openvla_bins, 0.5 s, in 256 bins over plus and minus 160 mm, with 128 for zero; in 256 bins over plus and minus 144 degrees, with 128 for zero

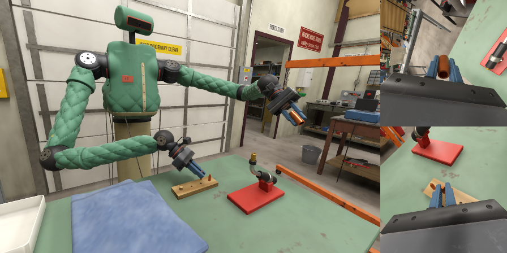R 46 194 690, 75 66 -8, -31 24 -92, 9. L 391 -24 614, 26 76 -60, -52 63 57, 24. Camera 1276, 5 -96 -26

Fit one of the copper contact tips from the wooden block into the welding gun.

147 69 104 128 128 128 1 128 128 128 128 128 128 0
